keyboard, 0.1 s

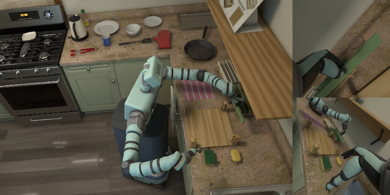R 171 1279 650, 17 98 14, 76 -22 61, 81, tips 13 -10 103, 18 89 104, 3 90 105. L 530 1350 1055, 0 100 1, -100 0 -7, 1, tips 12 -32 104, 18 -45 106, 2 -46 105. Base. Camera 2421, -5 76 65, 100 7 0

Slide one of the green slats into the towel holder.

L> a11 s13 x1
